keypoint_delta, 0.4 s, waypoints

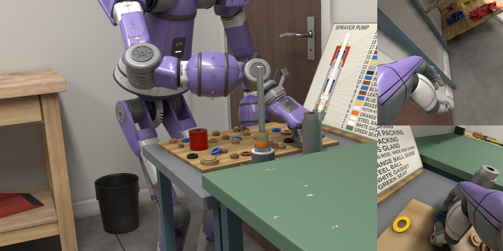R 280 343 1191, 30 94 16, 46 0 -89, 16, tips 17 25 107, 17 68 108, 7 43 74, -10 41 66. L 271 687 1701, 0 100 0, -61 0 79, 34, tips 15 -22 124, 21 -72 125, 4 -71 126, -12 -72 122. Base. Camera 1121, -2 22 97, 100 7 0

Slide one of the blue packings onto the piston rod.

R500500500503500494497500506t501504500i502492500m500500500r500500500 L500500500497500503503500496t500500500i500501500m500500500r500500500 B500500500
